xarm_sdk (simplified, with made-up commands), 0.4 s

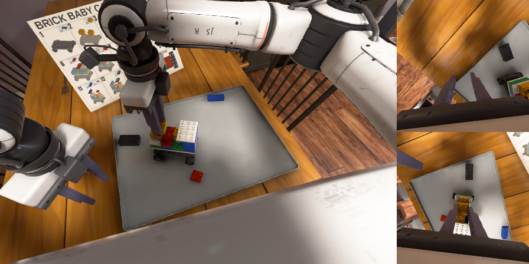R 431 16 901, 0 0 -100, 93 -37 0, 30. L 311 184 867, 0 0 -100, 85 -53 0, 44. Base. Head -14 57. Camera 138 -17 1286, 53 -13 -84, -24 -97 0
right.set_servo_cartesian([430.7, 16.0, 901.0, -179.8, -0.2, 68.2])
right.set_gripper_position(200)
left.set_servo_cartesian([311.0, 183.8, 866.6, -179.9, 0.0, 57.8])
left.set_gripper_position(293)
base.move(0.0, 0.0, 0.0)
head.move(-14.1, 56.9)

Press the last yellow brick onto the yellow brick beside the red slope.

right.set_servo_cartesian([434.4, 26.7, 898.3, -180.2, -0.1, 68.2])
right.set_gripper_position(0)
left.set_servo_cartesian([311.1, 183.9, 866.6, -179.8, -0.1, 57.9])
base.move(-0.1, 0.0, 0.0)
